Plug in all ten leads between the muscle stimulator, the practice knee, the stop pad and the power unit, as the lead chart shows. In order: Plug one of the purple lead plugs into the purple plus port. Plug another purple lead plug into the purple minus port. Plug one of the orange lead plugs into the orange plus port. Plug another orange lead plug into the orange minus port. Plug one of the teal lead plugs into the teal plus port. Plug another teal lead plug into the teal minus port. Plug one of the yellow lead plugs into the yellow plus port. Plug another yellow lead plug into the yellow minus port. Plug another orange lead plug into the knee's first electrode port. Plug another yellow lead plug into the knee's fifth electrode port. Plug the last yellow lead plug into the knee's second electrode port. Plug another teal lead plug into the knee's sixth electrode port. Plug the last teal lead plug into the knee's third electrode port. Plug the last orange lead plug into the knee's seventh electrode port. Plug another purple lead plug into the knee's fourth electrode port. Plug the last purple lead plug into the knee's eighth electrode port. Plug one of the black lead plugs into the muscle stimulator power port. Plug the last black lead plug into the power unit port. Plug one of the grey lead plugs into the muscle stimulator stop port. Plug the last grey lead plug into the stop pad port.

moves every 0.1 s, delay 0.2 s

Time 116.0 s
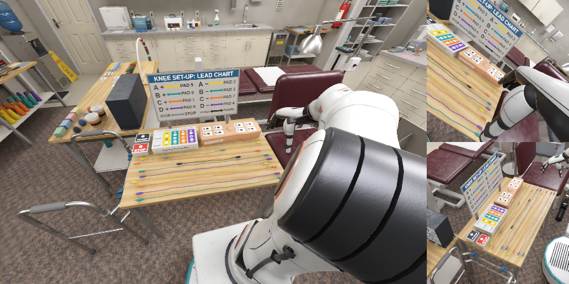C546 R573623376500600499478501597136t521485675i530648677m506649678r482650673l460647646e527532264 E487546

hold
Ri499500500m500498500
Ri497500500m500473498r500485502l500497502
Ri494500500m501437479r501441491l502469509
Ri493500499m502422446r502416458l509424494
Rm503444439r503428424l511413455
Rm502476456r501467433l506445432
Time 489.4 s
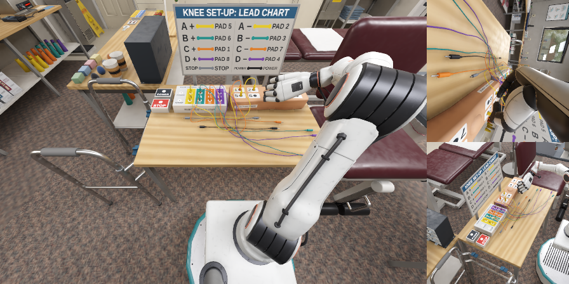C554 R571625413472562573410508458003t524549655i526585656m509562605r486559592l469556583e564542302 E500554

R516498472487492488500
R515499472487492488500
R515500472487492487500
R515500472487492487500
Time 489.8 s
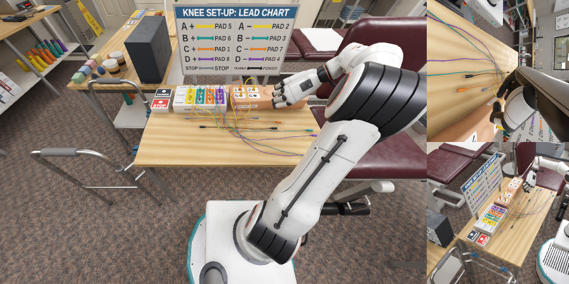C554 R580625399478580556419517444003t524549655i526584656m509562605r486557594l470555584e563541300 E500554

R515500472487492488500
R516500472487493488500
R516501472488493487500
R515502471487492487500
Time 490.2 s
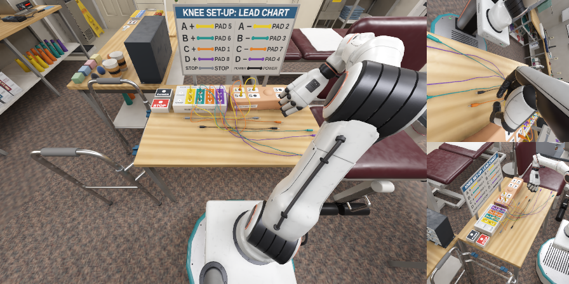C554 R586626387486590541428520433003t524549655i526584656m509562605r486557594l470555584e561540300 E500554

R515502471487492487500
R515503472487492487500
R515504471487492488500
R515504472487493488500
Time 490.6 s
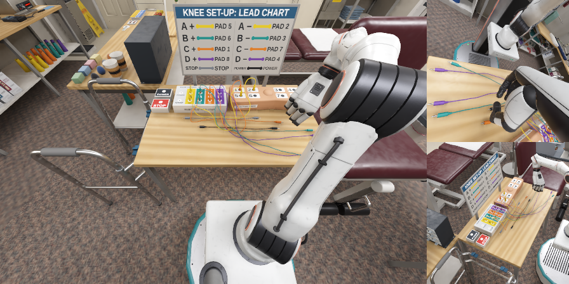C554 R595627372502597523442520421003t524549655i526584656m509562605r486557594l470555584e558539298 E500554

R516506472487493487500
R515507472488492487500
R515509472488492487500
R515511471487493487500
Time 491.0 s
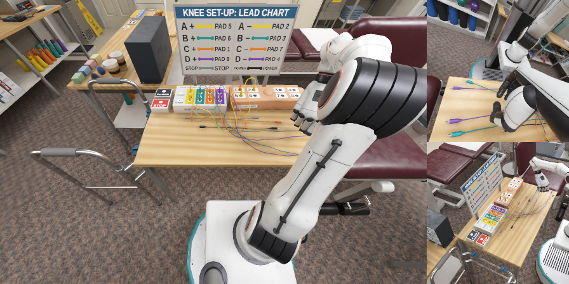C554 R603629359517598507455514412003t524549655i526584656m509562605r486557594l470555584e556538297 E500554

R516517471487493487500
R515522472489493488500
R511528478492495491500
R507529487495497495500
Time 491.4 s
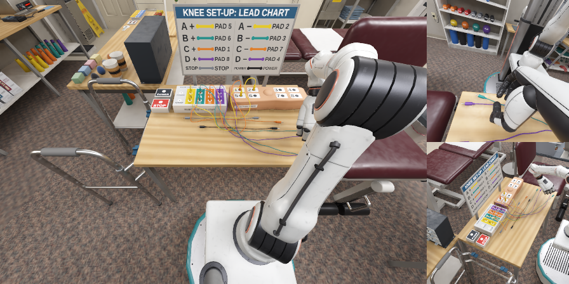C554 R611634346535593493468505405003t524549655i526584656m509562605r486557594l470555584e553537296 E500554

R503524494497499498500
R500518497
R499509499
hold
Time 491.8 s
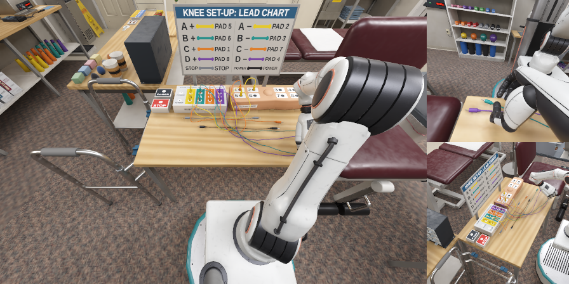C554 R615646340544589488473500404003t524549655i526584656m509562605r486557594l470555584e554539299 E500554

hold
R500499499
hold
hold
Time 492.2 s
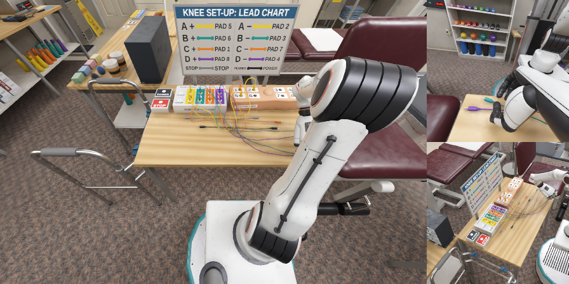C554 R615649340544589487473500404003t524549655i526584656m509562605r486557594l470555584e555539301 E500554

R506505495
R512512490
R514517488
R512517490500501500500
R507514494
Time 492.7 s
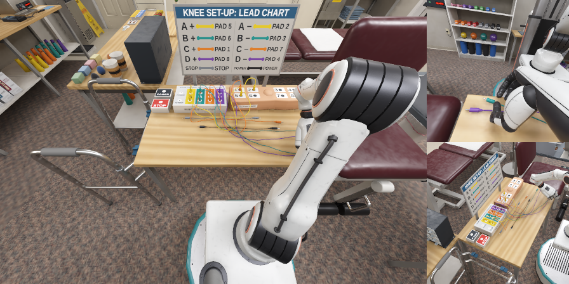C554 R617651338544589487473500404003t524549655i526584656m509562605r486557594l470555584e556540301 E500554

R502511497
R500506499
hold
Rt499500501
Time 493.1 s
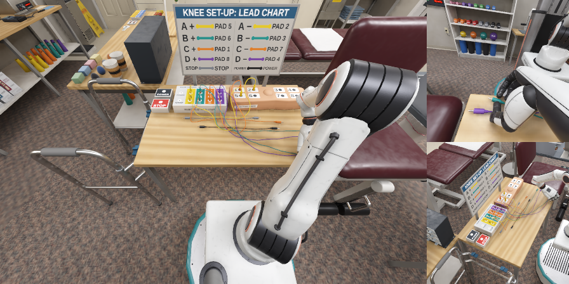C554 R621657335544589487472500404002t525549654i526584656m509562605r486557594l470555584e559541303 E500554

hold
Ri499501501
Rt499503501i500497501
Rt499504501i500496501
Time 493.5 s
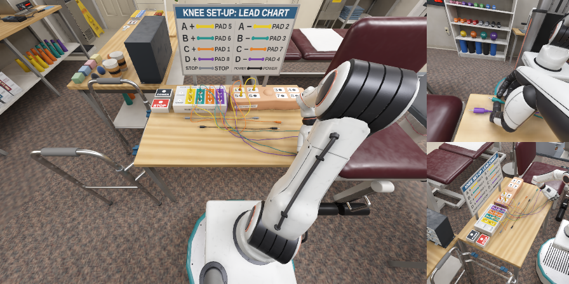C554 R621657335544589487472500404002t525549654i526584656m509562605r486557594l470555584e559541303 E500554

hold
Rt499503500i500496500
Rt499501499i500498499m500500499
Rt499503499i500497499m500500496r500500496l501501497
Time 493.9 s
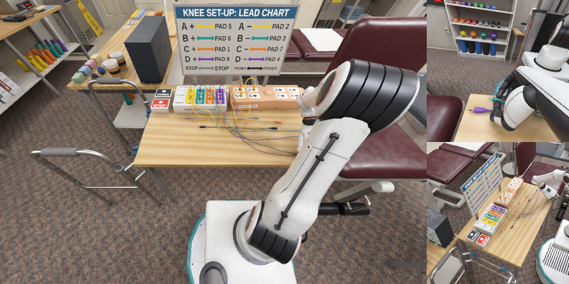C554 R621657335544589487472500404000t525552654i526581656m509562605r486557594l470555584e559541303 E500554

Rm500499495l501501496
Rm500500495r500500496
Rm500500495r500500496l501501496
hold
